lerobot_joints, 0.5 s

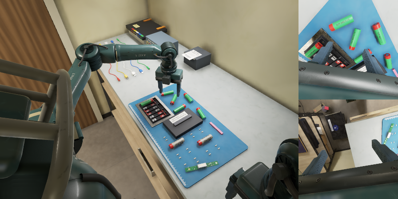R joints 137 50 -106 112 -55 98 -120, 362 -205 239, 0 0 -100, 0 100 0, 110. L joints 111 48 -117 76 -74 83 61, 538 348 70, 0 0 -100, 62 -79 0, 74. Torso joints 316. Base. Camera 190 -206 634, 29 68 -68, 87 -48 -10
{"right_j1.pos": 136.7, "right_j2.pos": 49.8, "right_j3.pos": -106.3, "right_j4.pos": 111.8, "right_j5.pos": -55.3, "right_j6.pos": 98.2, "right_j7.pos": -119.8, "right_grip.pos": 100, "left_j1.pos": 110.9, "left_j2.pos": 48.5, "left_j3.pos": -117.1, "left_j4.pos": 76.1, "left_j5.pos": -73.6, "left_j6.pos": 82.8, "left_j7.pos": 61.4, "left_grip.pos": 67, "t1.pos": 315.7, "forward.pos": 0.0, "left.pos": 0.0, "turn_left.pos": 0.0}

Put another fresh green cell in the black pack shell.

{"right_j1.pos": 136.7, "right_j2.pos": 49.8, "right_j3.pos": -106.3, "right_j4.pos": 111.8, "right_j5.pos": -55.3, "right_j6.pos": 98.2, "right_j7.pos": -119.8, "right_grip.pos": 100, "left_j1.pos": 101.5, "left_j2.pos": 31.5, "left_j3.pos": -111.1, "left_j4.pos": 49.3, "left_j5.pos": -72.4, "left_j6.pos": 85.1, "left_j7.pos": 14.7, "left_grip.pos": 67, "t1.pos": 315.7, "forward.pos": -0.2, "left.pos": 0.0, "turn_left.pos": 0.0}
